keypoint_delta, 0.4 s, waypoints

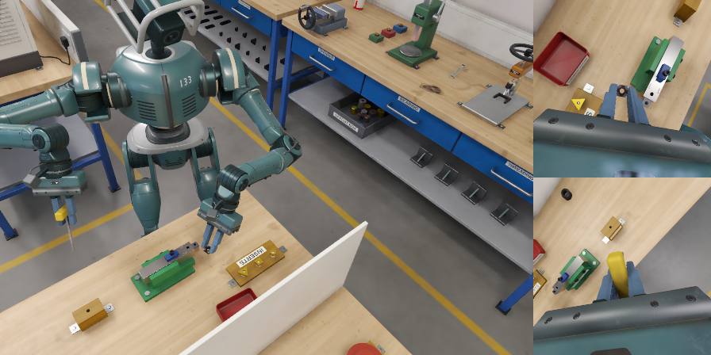R -443 812 609, 7 89 -45, -100 5 -6, 16. L -97 916 618, -29 87 -41, -82 -1 57, 18. Base. Camera 1042, 5 72 70, 100 -7 0

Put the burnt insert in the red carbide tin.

R500500500483501499516499501 L562524405551500459556500495 B500500500
